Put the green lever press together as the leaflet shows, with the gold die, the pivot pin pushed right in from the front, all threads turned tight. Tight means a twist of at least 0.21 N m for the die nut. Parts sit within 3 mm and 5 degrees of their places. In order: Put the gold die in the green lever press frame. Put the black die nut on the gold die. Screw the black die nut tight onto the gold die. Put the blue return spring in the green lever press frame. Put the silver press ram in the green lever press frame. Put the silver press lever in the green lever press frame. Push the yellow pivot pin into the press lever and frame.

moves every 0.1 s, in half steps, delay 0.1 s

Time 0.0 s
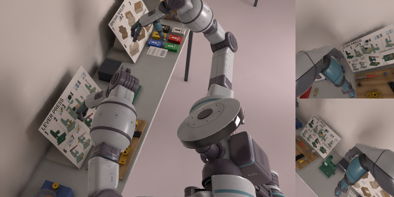C549 R495769581500600500400500506119t521486652i530630654m506630655e595798601 L445776466500600501600500495119t521514652i530370654m506370654e461742351

hold
B495500500
B484500500
B468500500
B453500500
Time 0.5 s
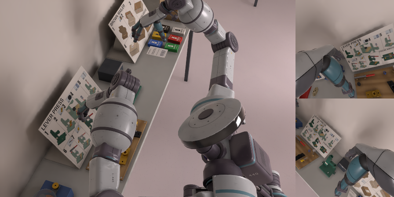C549 R499770580501600500400501506119t521486652i530630654m506630655e601798601 L448777465501600501600499495119t521514652i530370654m506370654e467742351

B442500500
B438500500
B441500500
B450500500
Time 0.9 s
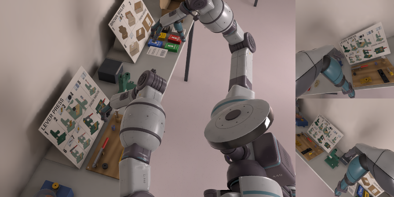C549 R526769579499600500400499506119t521486652i530630654m506630655e625798599 L475775464500600501600500495119t521514652i530370654m506370654e491742349

B463500500
B479500500
hold
hold
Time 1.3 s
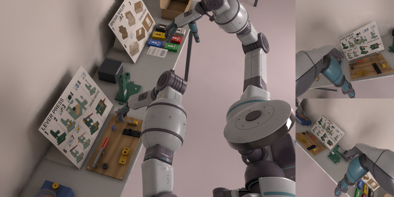C549 R537769578499600500400499506119t521486652i530630654m506630655e636798599 L486775463500600501600500495119t521514652i530370654m506370654e502742349

hold
hold
hold
hold
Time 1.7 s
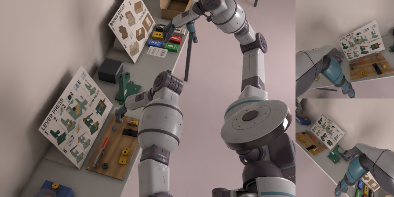C549 R535769578500600500400500506119t521486652i530630654m506630655e635798599 L484776463500600501600500495119t521514652i530370654m506370654e501742349

hold
hold
hold
hold
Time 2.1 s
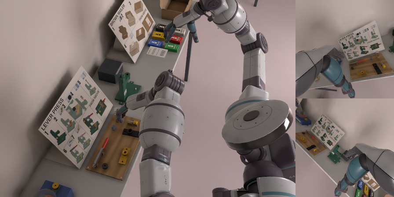C549 R535769578500600500400500506119t521486652i530630654m506630655e635798599 L484776463500600501600500495119t521514652i530370654m506370654e501742349

hold
hold
R499502498
hold
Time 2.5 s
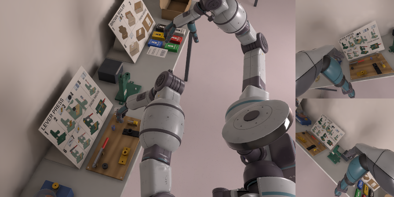C549 R535769578500600500400500506119t521486652i530630654m506630655e635798599 L484776463500600501600500495119t521514652i530370654m506370654e501742349

R496504498497500500500
R496504498497502500500
R495506497497502500500
R493506495497502500500e491506502
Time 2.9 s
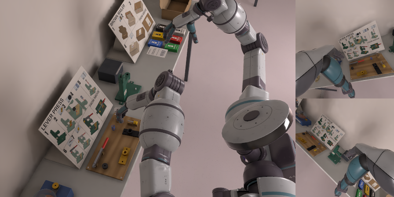C549 R534770578500600498400500507119t521486652i530630654m506630655e635798599 L484776463500600501600500495119t521514652i530370654m506370654e501742349

R492508494e491508502
R491508492497502500500e494510502
R491510492494502500500e496506501
R489510491494502500500e491506502
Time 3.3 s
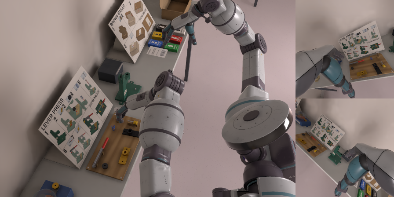C549 R533772576500600496400500508119t521486652i530630654m506630655e634800599 L484776463500600501600500495119t521514652i530370654m506370654e501742349

R488510492494502500500e491506502
R485512489494502500500e491506502
R485514489494502500500e494508502
R485514486493504501500e493508504
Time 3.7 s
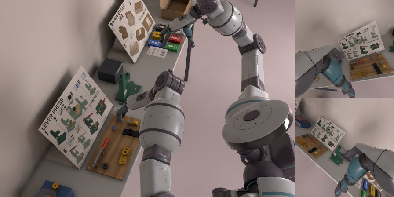C549 R530774574501600492400501509119t521486652i530630654m506630655e632801599 L484776463500600501600500495119t521514652i530370654m506370654e501742349

R485514486492504499500e493506504
R484514485492504499500e490506504
R481516485492504499500e489508502 Le500500500
R480516483492504499500e487508501
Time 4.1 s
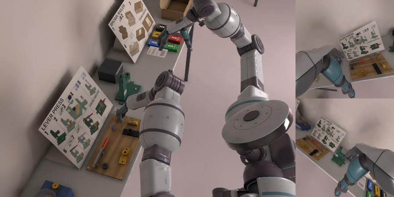C549 R527777571501599486401502512119t521486652i530630654m506630655e630803600 L485776463500600501600500495119t521514652i530370654m506370654e501742349

R481516482492504499500e487506501
R482518479493504498500e487508501
R480516477492504499500e484510500
R477516477490504498500e484506500
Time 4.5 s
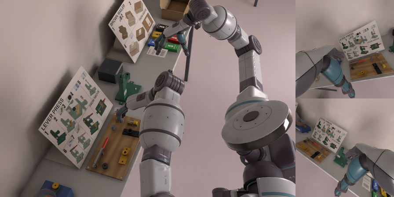C549 R522781566501598480401504515119t521486652i530630654m506630655e627804600 L484776463500600501600500495119t521514652i530370654m506370654e501742349

R477518477490504498500e486510502
R478518474490504498500e486508502
R479520473490504498500e482506500
R478516472490506498500e482502500
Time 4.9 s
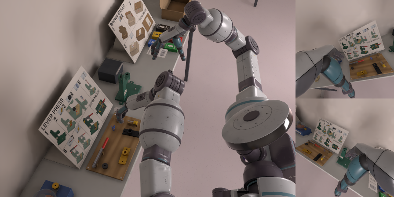C549 R518784561503597474402507517119t521486652i530630654m506630655e624806600 L484776463500600501600500495119t521514652i530370654m506370654e501742349

R478516472490506498500e486504502
R479518470489506496500e484504500
R478518469489506496500e483506502
R478514469490506498500e483504502
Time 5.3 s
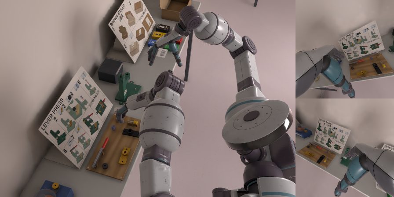C549 R514787555503594467403511521119t521486652i530630654m506630655e621806601 L484776463500600501600500495119t521514652i530370654m506370654e501741349

R478520469490506495500e483504502
R478518466490506495500e483502502
R478516466492506497500e486498502
R481518466492506497500e484500500
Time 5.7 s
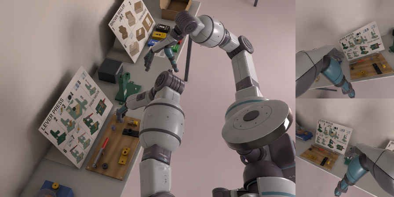C549 R509791547505592461404516525119t521486652i530630654m506630655e617806601 L484776463500600501600500495119t521514652i530370654m506370654e501742349

R481518466490506495500e486502502
R483516465489506496500e484502500
R483518465490508495500e484498500
R484516466490508495500e484498500
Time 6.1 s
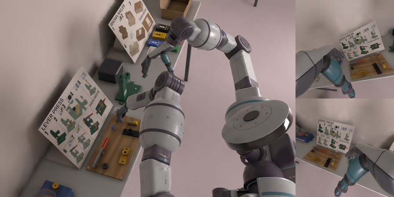C549 R506794540506589455406520527119t521486652i530630654m506630655e614806601 L484776463500600501600500495119t521514652i530370654m506370654e501742349

R485516468492508494500e484494500
R487518469492508494500e484498500
R488516471492508497500e489496499
R489516472492508497500e489500499
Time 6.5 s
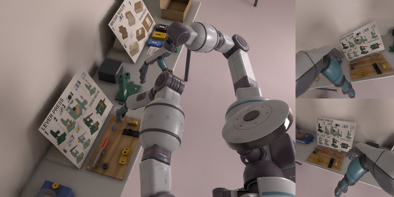C549 R503797534507586450409526531119t521486652i530630654m506630655e611804601 L484776463500600501600500495119t521514652i530370654m506370654e501742349

R490514477495508497500e493500501
R489510481496506498500e490502501
R490510485497506500500e489504499
R491510487e490512501
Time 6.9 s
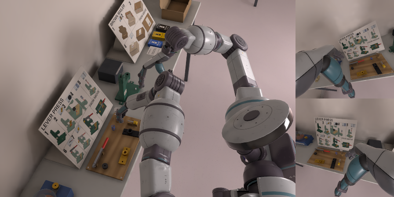C549 R501800529506584447411528535119t521486652i530630654m506630655e609804601 L484776463500600501600500495119t521514652i530370654m506370654e501742349

R489508488498504501500e490514501
R491506489500504503500e489512499
R491506489500504503500e489510499
R489504488501502504500e486512499
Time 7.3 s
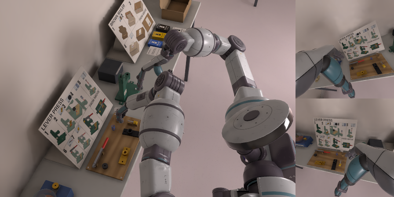C549 R499801527503584446411527537119t521486652i530630654m506630655e606806601 L484776463500600501600500495119t521514652i530370654m506370654e501742349

R488502489e483510499
R488502489501500504500e483514499
R488504489501502504500e486512499
R488502486501502504500e483512499
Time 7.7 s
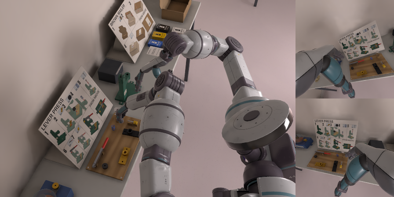C549 R497802525501585447411524538119t521486652i530630654m506630655e603808601 L484776463500600501600500495119t521514652i530370654m506370654e501742349

R487500485501500504500e480510499
R488500484503500503500e477506498
R487500485503500503500
R488498484502500506500
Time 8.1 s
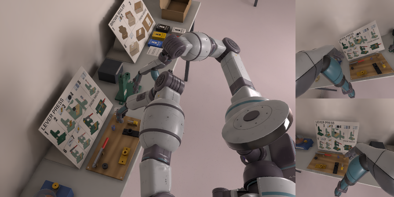C549 R494802522498586448410522539119t521486652i530630654m506630655e599809601 L484776463500600501600500495119t521514652i530370654m506370654e501742349

R488498484e482500497
R488498484503500503500e480500499
R488496484504500505500e480498499
R488498484e483496499
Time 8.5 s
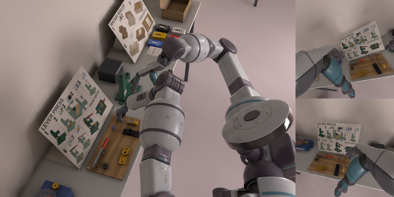C549 R492802519495587450410518539119t521486652i530630654m506630655e595809600 L484776463500600501600500495119t521514652i530370654m506370654e501742349

R490496482501500504500e482498497
R490496482502500506500e485494498
R490496482504500505500e483494499
R491494484504498505500e486490499
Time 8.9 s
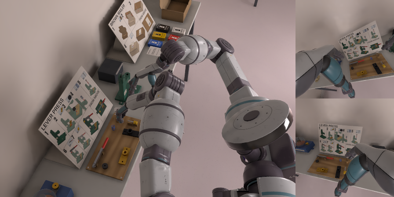C549 R490801516493587452409515539119t521486652i530630654m506630655e591809600 L484776463500600501600500495119t521514652i530370654m506370654e501742349

R490494485e482494497
R490496485504500505500e486492499
R491496484504500505500e485488498
R494494484504500505500e485490498
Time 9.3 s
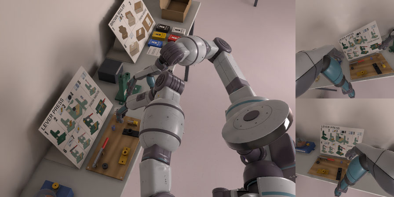C549 R488800513491588454409511539119t521486652i530630654m506630655e587807599 L484776463500600501600500495119t521514652i530370654m506370654e501742349

R493494485503500503500e486492499
R492494488503500503500e487488498
R494494487503500503500e489492499
R494494487504500505500e489492499
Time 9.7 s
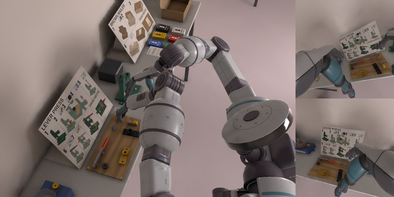C549 R486799510489589456408509539119t521486652i530630654m506630655e585805599 L484776463500600501600500495119t521514652i530370654m506370654e501742349

R494496487e489494499
R495494488503498503500e490490498
R496496490503498503500e493490498
R495496491504500505500e494490500
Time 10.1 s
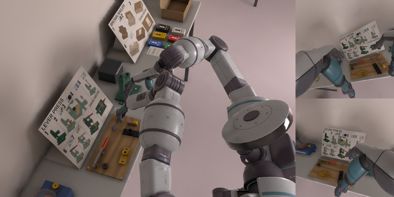C549 R485798508488590458408505539119t521486652i530630654m506630655e582803598 L484776463500600501600500495119t521514652i530370654m506370654e501742349

R495496491e494490500
R496494493503500503500e493490498
R496496493e493490498
R496496493503500503500e493490498
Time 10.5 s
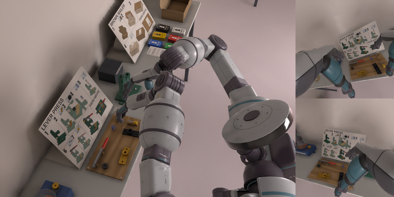C549 R484797506486590459408503539119t521486652i530630654m506630655e581801598 L484776463500600501600500495119t521514652i530370654m506370654e501742349

R498496494e492494497
R499496496501500502500e496494498
R499498496501500502500e496494498
R499498496e496494498
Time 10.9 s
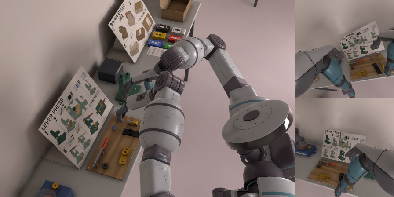C549 R484797505485591461408501539119t521486652i530630654m506630655e580800598 L484776463500600501600500495119t521514652i530370654m506370654e501742349

R499498496501500502500e496496498
R497498497e496496498
Re500496500
R499500498
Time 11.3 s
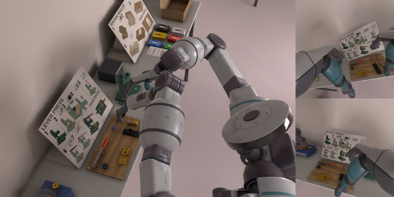C549 R483796504484591461408501539119t521486652i530630654m506630655e579799598 L484776463500600501600500495119t521514652i530370654m506370654e501742349

R499498498501500502500
hold
hold
hold
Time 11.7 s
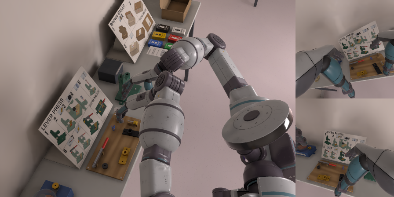C549 R483796504483591462408500539119t521486652i530630654m506630655e579799597 L484776463500600501600500495119t521514652i530370654m506370654e501742349

Ri498500500m500484500
Ri495500500m500452488
Ri493500499m502432459
Ri494500499m503448443
Rm503477456
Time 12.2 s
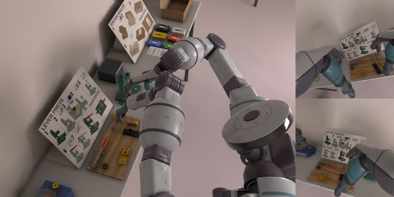C549 R483796504483591462408500539091t521486652i524629653m507566626e579799597 L484776463500600501600500495119t521514652i530370654m506370654e501742349

Rm501495480
Rm500499494
hold
hold
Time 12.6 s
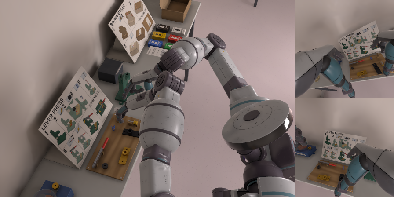C549 R483796504483591462408500539086t521486652i522629653m508555593e579799597 L484776463500600501600500495119t521514652i530370654m506370654e501742349

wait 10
R495518491497504500500t500503501i500490502 L515500481
R490538479496510501500t500507501i500486502 L532500461
R481566463494514502500t500509501i500485501 L549500441
R474582451493516504500t500510500i500489500 L559500430
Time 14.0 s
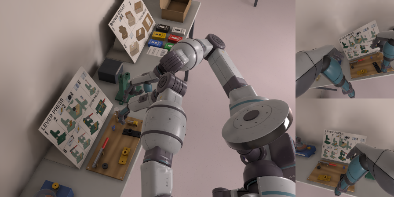C549 R482801502481590460410500543074t522492653i522617655m508555593e577801597 L489776459500600501600500495119t521514652i530370654m506370654e503742343

R468596445491516505500t500510500i500490500e457538484 L563500426
R467600444491516505500t500510500i500490500e449540481 L563500426e530494434
R467602444494516505500t500510500i500489500e444546475 L563500426
R466602442494518505500t500511500i500489500e438554472 L565498428
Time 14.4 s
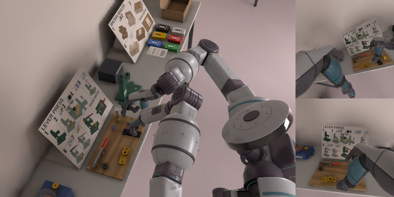C549 R474823489473587458416500554052t522506653i522601654m508555593e567810593 L503776442499600501600501495119t521514652i530370654m506370654e509742329

R466602442492518507500t500511500i500489500 L563500426
R465600445492516507500t500511500i501490500 L563502426
R469586453494516505500t500511500i500496500 L563500426
R477572462495514504500t500510500i500496500 L564498428
